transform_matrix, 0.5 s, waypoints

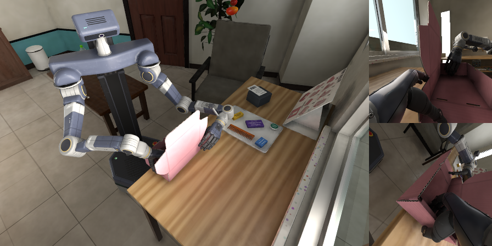R 552 68 805, 43 3 -90, -39 91 -16, 42, tips 16 19 124, 21 79 125, 4 73 125, -12 71 122, -28 73 109. L 500 324 819, -4 -74 -67, -76 46 -47, 96, tips 21 14 122, 21 -100 126, 4 -106 125, -13 -107 121, -28 -104 102. Base. Camera 1073 -36 1621, -65 30 -70, 44 90 -2
right matrix: -0.816 -0.386 0.431 0.552 -0.416 0.909 0.027 0.068 -0.402 -0.157 -0.902 0.805; gripper: 0.042; thumb: 0.016 0.019 0.124; index: 0.021 0.079 0.125; middle: 0.004 0.073 0.125; ring: -0.012 0.071 0.122; little: -0.028 0.073 0.109
left matrix: -0.653 -0.756 -0.042 0.500 -0.485 0.460 -0.744 0.324 0.582 -0.466 -0.667 0.819; gripper: 0.096; thumb: 0.021 0.014 0.122; index: 0.021 -0.100 0.126; middle: 0.004 -0.106 0.125; ring: -0.013 -0.107 0.121; little: -0.028 -0.104 0.102
base: 0.000 0.000 0.000

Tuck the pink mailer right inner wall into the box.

right matrix: -0.834 -0.391 0.388 0.556 -0.377 0.919 0.116 0.065 -0.402 -0.050 -0.914 0.803; gripper: 0.032; thumb: 0.015 0.023 0.124; index: 0.021 0.075 0.125; middle: 0.004 0.065 0.124; ring: -0.012 0.068 0.122; little: -0.028 0.070 0.109
left matrix: -0.671 -0.741 -0.036 0.499 -0.472 0.464 -0.750 0.323 0.572 -0.486 -0.661 0.811; thumb: 0.006 0.016 0.120; index: 0.022 -0.091 0.128; middle: 0.004 -0.107 0.125; ring: -0.013 -0.107 0.122; little: -0.028 -0.105 0.102
